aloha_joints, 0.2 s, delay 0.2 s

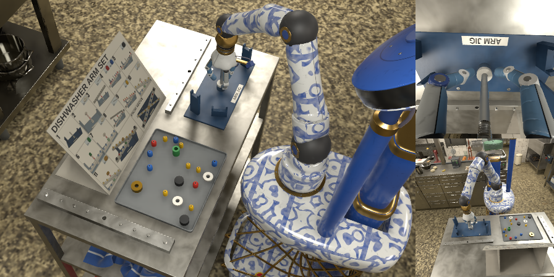R joints 47 24 13 108 -6 48 -91, 418 -254 58, 2 0 -100, 48 88 1, 41, tips 0 -28 146, 25 14 146, -25 14 147. Torso joints 524. Base. Camera 82 837 1360, 18 -53 -83, -93 -37 3
[0.815, 0.427, 0.234, 1.881, -0.111, 0.834, -1.594, 0.29, 0.000, -0.028, 0.146, 0.025, 0.014, 0.146, -0.025, 0.014, 0.147, 0.524, 0.000, 0.000, 0.000]

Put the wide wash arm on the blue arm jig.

[0.818, 0.397, 0.237, 1.864, -0.100, 0.881, -1.593, 0.42, 0.000, -0.039, 0.147, 0.035, 0.020, 0.146, -0.035, 0.020, 0.147, 0.524, 0.000, 0.000, 0.000]
